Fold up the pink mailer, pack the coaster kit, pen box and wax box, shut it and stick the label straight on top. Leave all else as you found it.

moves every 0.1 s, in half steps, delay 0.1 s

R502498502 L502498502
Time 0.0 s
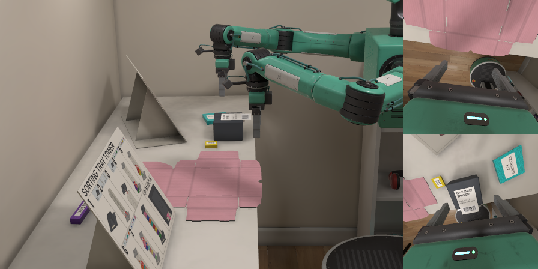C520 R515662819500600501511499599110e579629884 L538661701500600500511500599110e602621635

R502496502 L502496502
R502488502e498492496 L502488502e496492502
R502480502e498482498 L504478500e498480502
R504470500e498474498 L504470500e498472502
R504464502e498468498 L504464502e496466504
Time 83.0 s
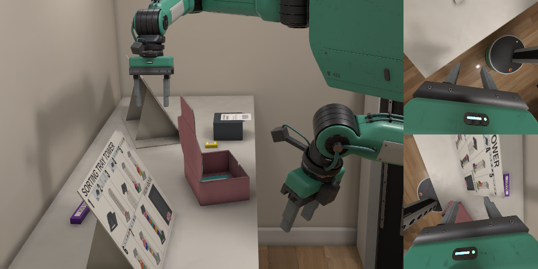C520 R461622646497598479401500512063e494563746 L540639508475593529574499568050e645606494

R412524586
R411528574500500500500
R411534552
R415542528
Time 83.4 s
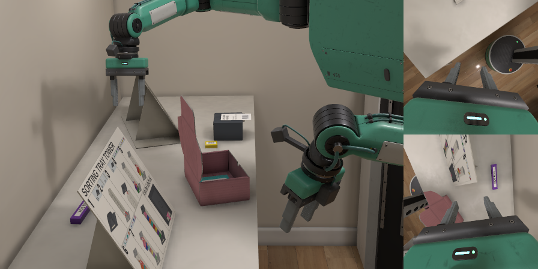C520 R442628665498598479401500512063e499563751 L540639508475593529574499568050e645606494

R417560507
R418580497
R422598491e436512428
R431608488e439516422
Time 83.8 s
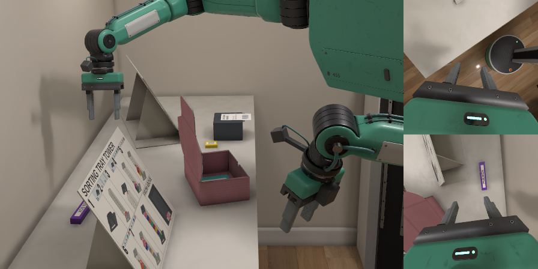C520 R423641669498598479401501512063e491564743 L539639508475593529574498568050e645606494

R443616487e441526416
R457622488
R473624488
R483622484
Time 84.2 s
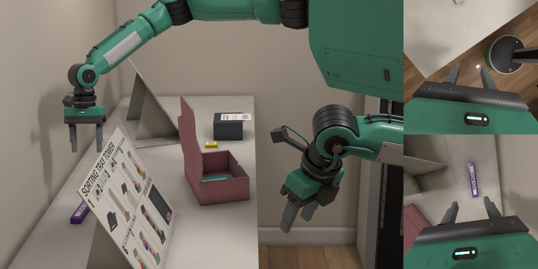C520 R410665667498598479401501512063e480569727 L539639508475593529574498568050e645606494

R493602485
R499576490
R503540494
R504512496e494504481
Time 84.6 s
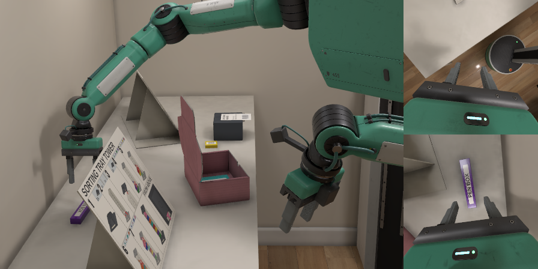C520 R407687665498598479401500512063e475580716 L539639508475593529574498568050e645606494

Re493498487
hold
hold
R504496500500498500500
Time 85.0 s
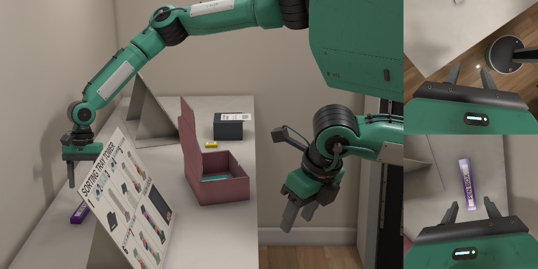C520 R407689665497598479401500512063e475580714 L540639508475593529574498568050e645606494

hold
hold
R506526503500502500500
R510552503500504500500
